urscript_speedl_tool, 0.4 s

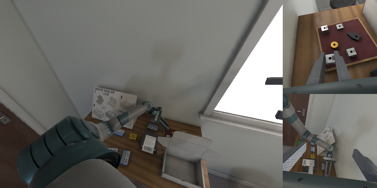R 384 182 219, -79 33 52, 49 -19 85, 128. L 211 724 478, 67 70 -25, -35 0 -94, 23. Base. Camera 781, 0 62 78, 100 0 0

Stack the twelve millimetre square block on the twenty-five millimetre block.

speedl(in_tool([0.000, 0.000, 0.000, 0.00, 0.00, 0.00]), a=5) # right
rq_move(0) # right
speedl(in_tool([-0.006, 0.052, -0.219, 0.36, -0.04, -0.35]), a=5) # left
rq_move(255) # left
set_base([0.000, 0.000, 0.000])
